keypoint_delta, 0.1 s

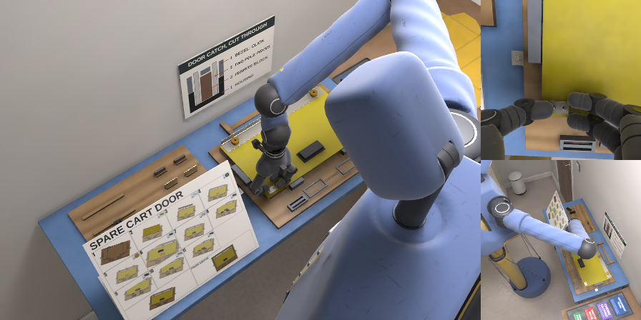R 101 1373 884, 0 100 0, 79 0 61, 17, tips 0 -21 158, 15 18 159, -15 19 159. Base. Camera 1402, 0 81 58, 100 -1 0

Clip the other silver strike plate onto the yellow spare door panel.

R501484499494500496505500504t500497501i500504501m500503501 B500500500
